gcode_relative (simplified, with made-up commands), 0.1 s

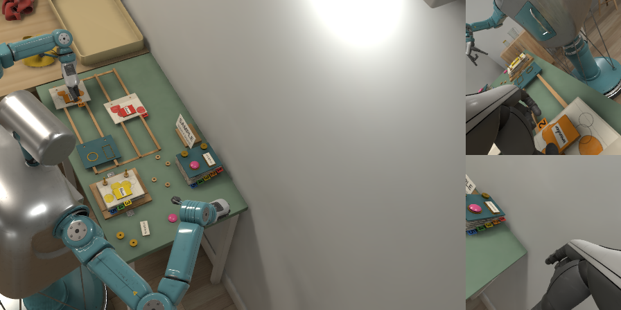R 467 -413 175, 0 0 -100, 100 -9 0, 72, tips 15 -12 123, 16 106 124, 6 44 74. L 486 386 43, 0 -1 -100, 32 95 -1, 33, tips 16 -14 109, 16 -80 110, 6 -43 74. Base. Camera -159 -864 1665, 47 33 -82, 70 -70 12

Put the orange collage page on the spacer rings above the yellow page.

T1 G91 G1 X0.0 Y0.0 Z0.0 A0.0 B0.0 C0.0 S71.5
T2 G91 G1 X0.2 Y1.0 Z0.0 A0.0 B0.0 C0.0 S33.1
